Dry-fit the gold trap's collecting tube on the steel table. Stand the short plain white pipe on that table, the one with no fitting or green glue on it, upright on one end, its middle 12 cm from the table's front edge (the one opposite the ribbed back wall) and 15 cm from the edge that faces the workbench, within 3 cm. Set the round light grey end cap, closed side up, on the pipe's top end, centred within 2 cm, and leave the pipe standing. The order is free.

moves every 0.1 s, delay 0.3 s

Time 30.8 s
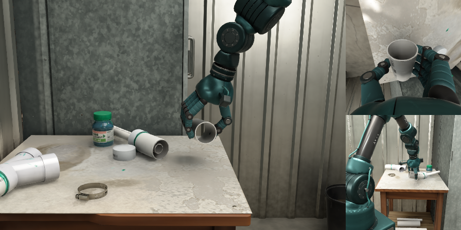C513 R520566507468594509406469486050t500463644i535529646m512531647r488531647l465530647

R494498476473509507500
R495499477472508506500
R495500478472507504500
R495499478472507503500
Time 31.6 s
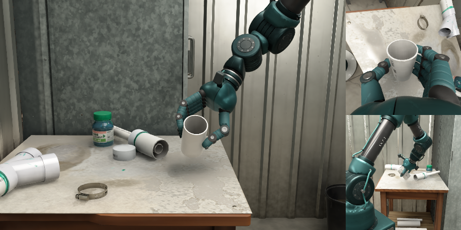C513 R514564486445571457418461541050t500463644i535529646m512531647r488531647l465530647

R496510485475502499500
R497516489479502499500
R498520493484502500500
R499519496489501500500
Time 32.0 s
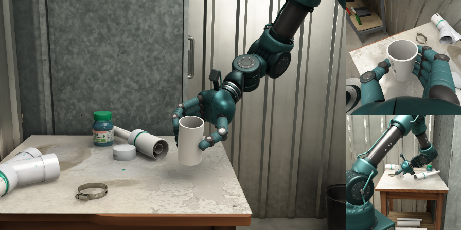C513 R512564477441549436421482559050t500463644i535529646m512531647r488531647l465530647

R500512499
R500504500498500500500
R500501500
hold
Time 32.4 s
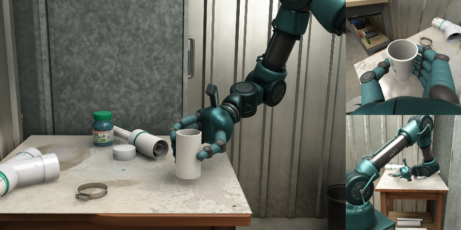C513 R511571474439532427423497563050t500463644i535529646m512531647r488531647l465530647

hold
R500504500501500500500
R500507500
R500509500
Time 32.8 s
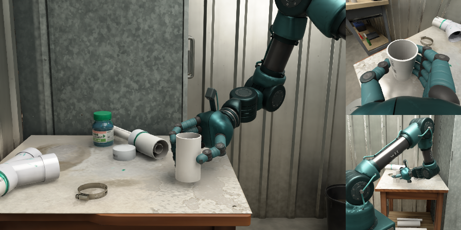C513 R511572473439531427423498563050t500463644i535529646m512531647r488531647l465530647

R500508500501500499500
hold
R500501500
hold
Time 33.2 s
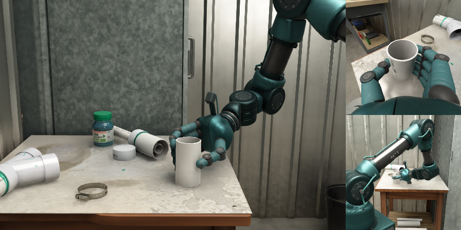C513 R511575473439532427423498563050t500463644i535529646m512531647r488531647l465530647

hold
Rt500513499i500500501m500495499r500494499l500498500
Rt500500504i500515504m500506502r500506503l500516503
Rt500481505i500540501m500525503r500519503l500545499
Rt500465501i500566485m500532502r500534501l500561489
Rt500465499i500552485m500535498r500536498l500551484
Ri500532486l500528486
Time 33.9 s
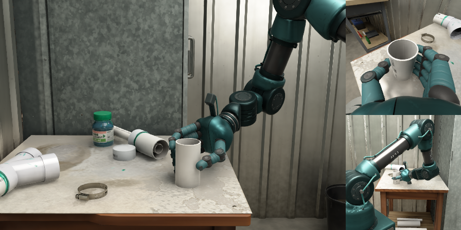C513 R511575474440533427423498563053t500463646i535536649m512534648r488534648l465537649

Rt500486497i500513491m500513497r500513497l500513491
Rt500492497i500510492l500510493
Rt500493497i500505495
R502494502501500501500t500495498i500504497l500505496
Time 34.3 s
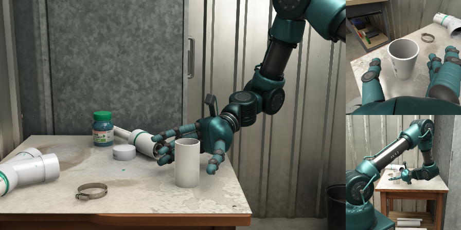C513 R511575473440533427423498563121t500431647i535595635m512570648r488571648l465594636

R505484506504501501500i500504496
R508474511509501501500
R509467515514499502500
R505468517519497502500
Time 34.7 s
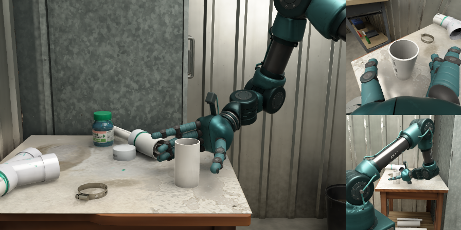C513 R512574474439533428423497563126t500425645i535599632m512573647r488574647l465602630

R498476516522494501500
R492486514524492499500t500504500m500497500r500497500
R487493513525491497500t500507500m500494500r500493500
R484497514526491495500t500510500m500491500r500490500
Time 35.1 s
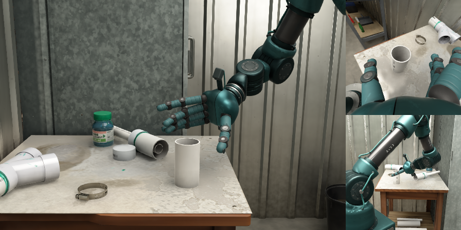C513 R514561481440548436422480559126t500424644i535602629m512573647r488574647l465602629

R481501514526491493500t500511500m500490500r500489500
R478503514525491491500t500510499m500490499r500489499
R476505515525491490500t500508499m500490499r500489499
R474505517525492488500t500507500m500490500r500489500
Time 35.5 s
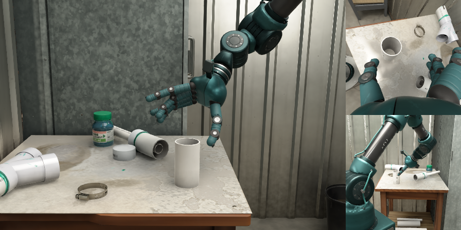C513 R509559487451572451413467537116t500431645i535602629m512566647r488565647l465602629

R471506519525494486500t500506500m500490500r500489500
R468507521524498484500t500507500m500495500r500494500
R466509522523501483500t500508500m500496500r500495500
R465509523521505484500t500509499m500495500
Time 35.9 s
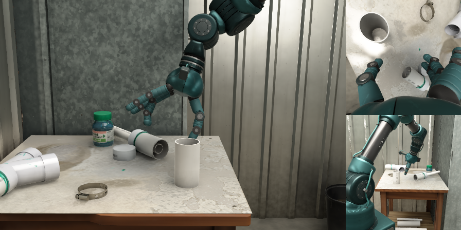C513 R499561495470592475405473514095t500440645i535602629m512554647r488552646l465602629

R465510523517510485500t500505500m500499500r500499500
R467510522513514488500i500498502m500495500r500494500l500499501
R470510520510515492500t500499500i500500501m500498500r500499500l500500499
R475509517507515496500t500503500
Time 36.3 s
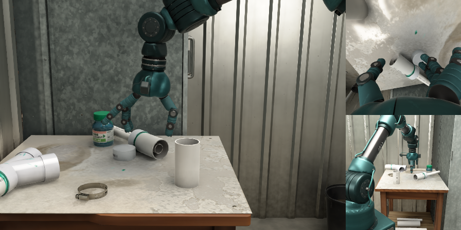C513 R485564506493600505401492513082t500447645i535602629m512547647r488546646l465602629

R482508514504513499500t500502500m500499500r500501500l500501499
R488507509502509500500t500509500i500498502m500494500r500495500l500498502
R495504505501504500500t500503500i500501499m500499500r500501500l500501500
Rt500504500m500498500r500499500l500500501
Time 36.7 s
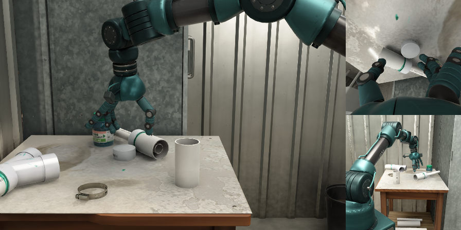C513 R473567514505599516406500533078t500448645i535602630m512545647r488544646l465602629

Rt500501500m500503500r500503500l500501499
R500501500i500502498
hold
hold
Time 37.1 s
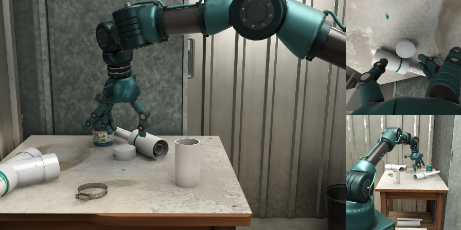C513 R471568516506598516408499539073t500452645i535601631m512543647r488543646l465602629

R497510501500501500500i500503497
R495520503
R495527503
R495527502i500502498m500498500r500498500
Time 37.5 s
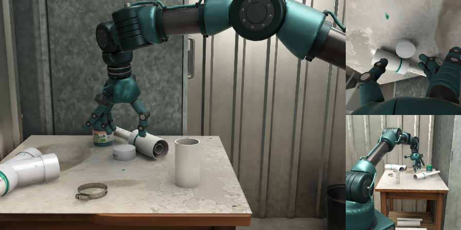C513 R471569516506598517408499538074t500452645i535600631m512545647r488545646l465602629

R497524501t500505500m500495500r500495500
R499518500t500508500m500491500r500491500
R500509500499500501500t500511500m500489500r500489500
R500503500t500511500m500495500r500495500
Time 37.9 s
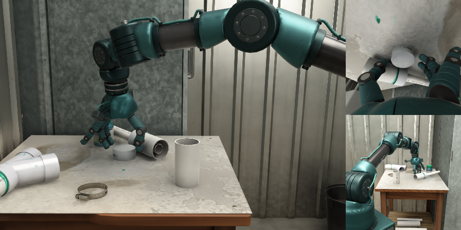C513 R469580517507598517408500539074t500452645i535600631m512544647r488544646l465602629

Rt500504500m500495500r500495500
R500500500500500500500
R500500500t500509498i500500499m500491498r500491498l500496504
Rt500517496i500497502m500486497r500486497l500494505
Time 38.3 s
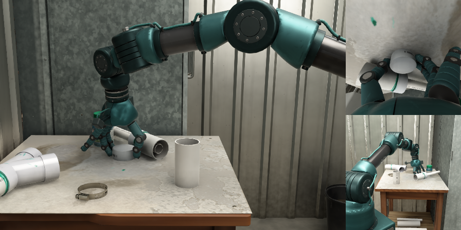C513 R469584517506599516408499539057t500461645i535600632m512535647r488536647l465602629

Rt500520496i500494505m500485497r500484497l500494505
Rt500521495i500495504m500484497r500483497l500494505
R500498499i500496503l500494505
R499490495i500497502l500493505
R499480490i500497502l500493505
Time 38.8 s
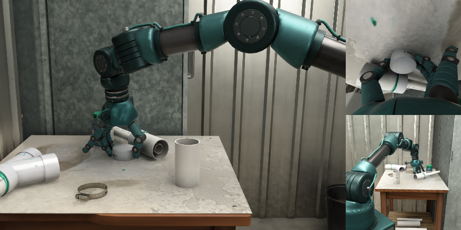C513 R469584517506599516408499540054t500462644i535594636m512533646r488534646l465598633

R502470486
R505464484i500498501l500496503
R511456482501499502500
R519452479500498503500i500497501l500499501
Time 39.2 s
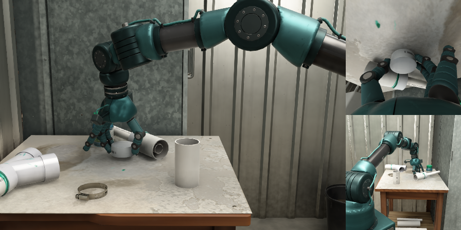C513 R469579514506599516408499539053t500462644i535590639m512533646r488534646l465590639

R528455475499499503500i500496502l500501499
R534466470498499502500i500495502
R539477465497499502500i500494503
R542488463495499502500
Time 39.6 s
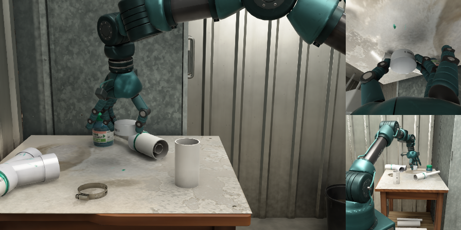C513 R473561507503599517408496538053t500462644i535587641m512533646r488534646l465587641

R545494462493500502500i500495502
R545497462492502502500
R541500465492502501500
R535503470493502500500
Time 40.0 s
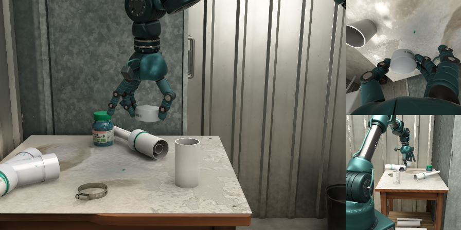C513 R489551492499599513407494537053t500462644i535581643m512533646r488534646l465585643

R524508479494501499500
R513511487496500497500
R506509494
hold
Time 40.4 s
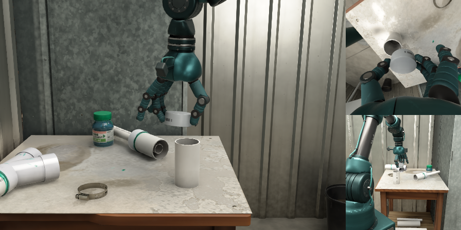C513 R507551477497600503408496540053t500462644i535578645m512533646r488534646l465584643

hold
hold
hold
hold
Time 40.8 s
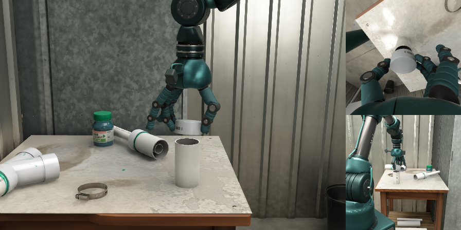C513 R510554473499600500408500540053t500462644i535578645m512533646r488534646l465584643

hold
R500506500
R500511500501500500500
R500512500
R500508500
R499504498501500500500
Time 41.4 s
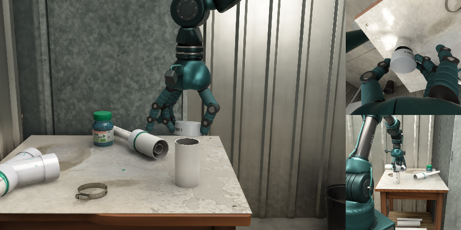C513 R510555473499600500408500540053t500462644i535578645m512533646r488534646l465584643

R498501496502500500500
R498501495505500498500
R499502496507500497500
R499502496508500497500
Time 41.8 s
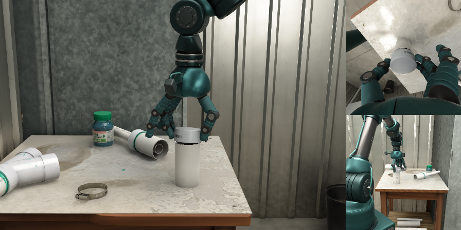C513 R510559473500600501408499540053t500462644i535578645m512533646r488534646l465584643

R499502498509500497500
R499503499507500497500
R500504500504500498500
hold
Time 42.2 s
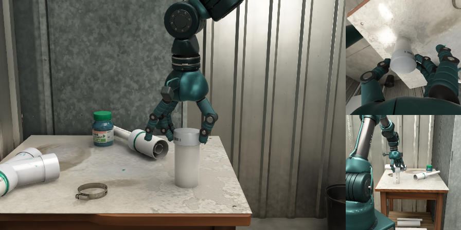C513 R510559472503599511408499540053t500462644i535578645m512533646r488534646l465584643

R500501500
hold
hold
R500502500
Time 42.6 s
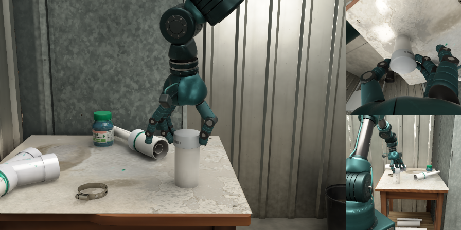C513 R510561472506598517408499540053t500462644i535578645m512533646r488534646l465584643

R500504500
R500505500
R500504500t500515498m500488498r500487498l500503498
Rt500505500m500496500r500496500l500501499
R500501500t500499500m500501500r500501500l500501500
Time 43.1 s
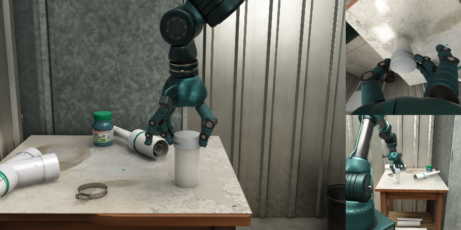C513 R510561472506598517408499540053t500462644i535578645m512533646r488534646l465584643

hold
Rm500501500r500501500l500502499
Rt500499500m500501500r500501500
R500499500t500498500i500505498m500504500r500503500l500504498
R500490500500500502500t500493500i500511495m500509500r500508500l500508495
